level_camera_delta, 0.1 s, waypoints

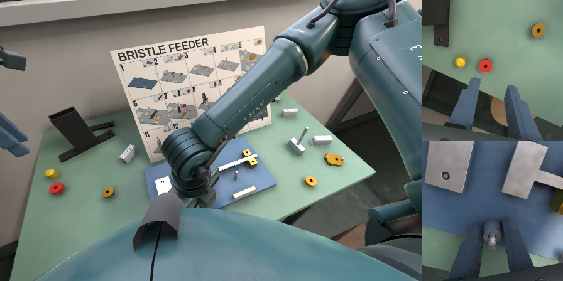R -35 428 159, 0 100 0, 61 0 80, 25. L -370 273 223, 0 100 0, 61 0 -79, 30. Base. Head -12 50. Camera 1257, 0 77 64, 100 0 0

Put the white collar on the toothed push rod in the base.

R500480500500500499501 L500500500501500500500 B500500500 E500498
